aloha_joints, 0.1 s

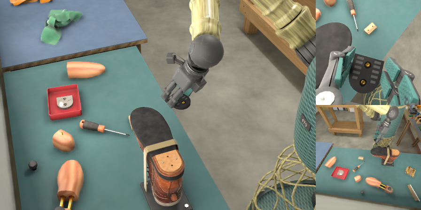R joints 134 31 66 119 -74 -93 -44, 607 -95 266, 22 -37 -90, -85 -53 1, 60. Torso joints 478. Camera 854 807 1078, -15 -72 -68, -98 21 0
[2.343, 0.534, 1.160, 2.081, -1.283, -1.631, -0.773, 0.53, 0.478]

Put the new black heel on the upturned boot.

[2.337, 0.406, 1.188, 1.987, -1.200, -1.647, -0.660, 0.46, 0.478]
